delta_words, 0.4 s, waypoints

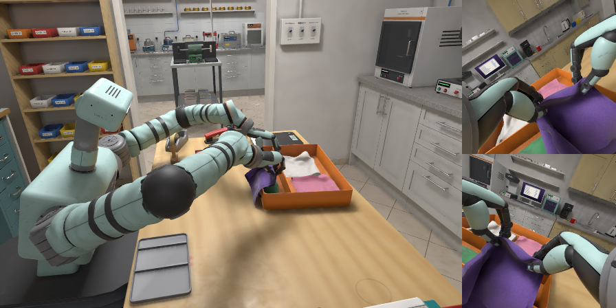R 119 429 810, 19 85 49, 97 -24 3, 0, tips 14 28 106, 18 41 105, 4 42 106. L 118 425 892, 24 93 -27, -97 24 -3, 0, tips 13 -35 103, 18 -48 104, 4 -49 104. Base. Camera 1448, -1 41 91, 100 3 0

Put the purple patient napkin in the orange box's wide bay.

R right 138 down 38 away 12 tipnear 2 cw 1 tipright 10 close 1t500521493i498489495m500493497 L right 140 down 41 away 14 tipnear 3 cw 1 tipright 10 close 1t500492497i500506498m500502499 B500500500
